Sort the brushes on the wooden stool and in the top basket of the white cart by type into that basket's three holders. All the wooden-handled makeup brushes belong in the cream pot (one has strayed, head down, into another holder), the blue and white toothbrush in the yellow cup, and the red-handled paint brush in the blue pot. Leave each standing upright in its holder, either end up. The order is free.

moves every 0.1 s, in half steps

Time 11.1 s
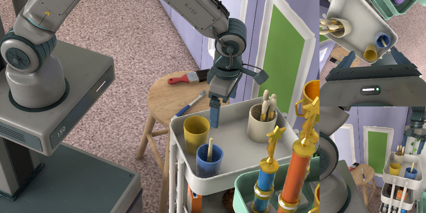C545 R539739487500600500455500411110e470628497

R500500500500500500473
R494496490500498500500
R484490475500496500460
R475498461500494500460
R468518453500492500471
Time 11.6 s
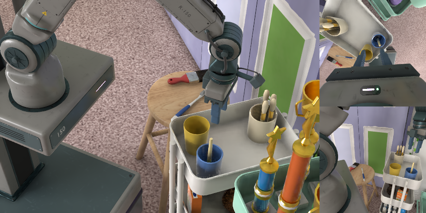C545 R535739481500600500458500409036e468626495

R472534461500490500500
R482538476500492500500
R494530490
R499514496500498500500
hold
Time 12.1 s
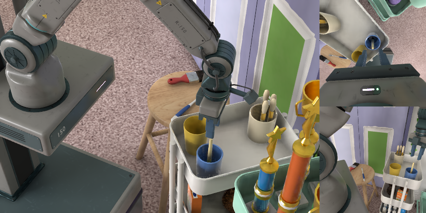C545 R532746476500600500463500407036e469628491

hold
R498504501
R498520501
R500538500
R500552500
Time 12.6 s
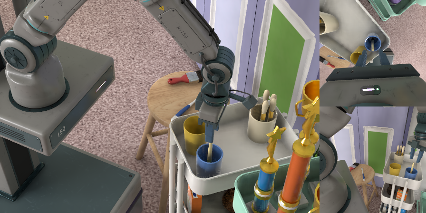C545 R532752476500600500463500407036e472630491

R498554501
R498544501
R500530500500500500490
R500516500
R500508500
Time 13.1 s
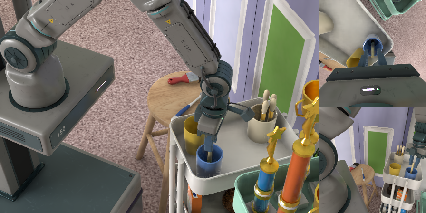C545 R532761476500600500462500407026e477635489

hold
hold
R500500500500500500474
hold
hold
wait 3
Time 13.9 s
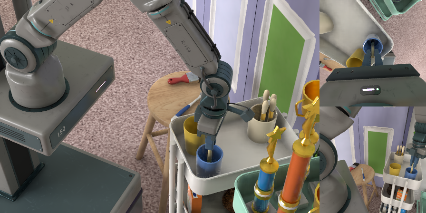C545 R532761476500600500462500407010e477635489

R500478500
R500452500
R500426500
R503410500
R512402511
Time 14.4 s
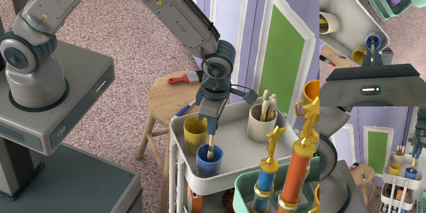C545 R532746476500600500463500407010e469628491

R522406526500498500500
R541422549500494497500
R557442567498490494500
R566460578498490494500
R571472581498490494500
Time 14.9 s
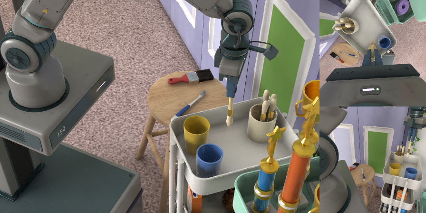C545 R546726493504600499469500405010e467625499

R573484583499490493500
R571496584499490493500
R567512579499490493500
R560528570499492493500
R541540549499494496500
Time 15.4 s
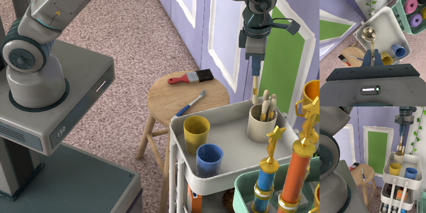C545 R564729513509600498477500403010e478632507

R522544526499496496500
R509528511500498497500
R501508502
hold
hold
